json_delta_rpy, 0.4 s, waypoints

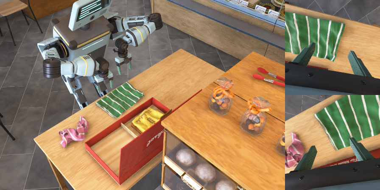R 393 -102 180, 0 -1 -100, 18 98 -1, 82. L 332 121 179, 9 -1 -100, 0 100 -1, 82. Base. Camera 1582 -834 1433, -54 48 -69, 68 73 -2

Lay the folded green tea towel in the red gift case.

{"right": {"position": {"x": 89.7, "y": 90.2, "z": -87.7}, "rotation": {"roll": 1.3, "pitch": 2.6, "yaw": 12.8}}, "left": {"position": {"x": -8.7, "y": -83.3, "z": -86.6}, "rotation": {"roll": -1.0, "pitch": -11.7, "yaw": 3.6}}}
